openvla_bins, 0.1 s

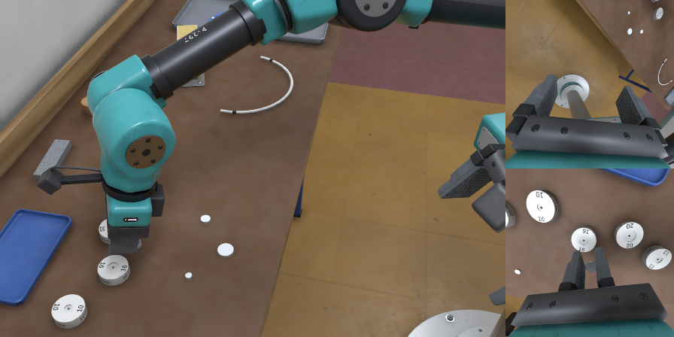R -188 101 774, -23 77 60, -25 -64 72, 19. L 211 62 482, -38 55 75, -25 -84 48, 94. Camera 655, 0 -74 -67

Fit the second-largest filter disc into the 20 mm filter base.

121 122 138 127 130 130 42 128 128 128 128 128 128 255
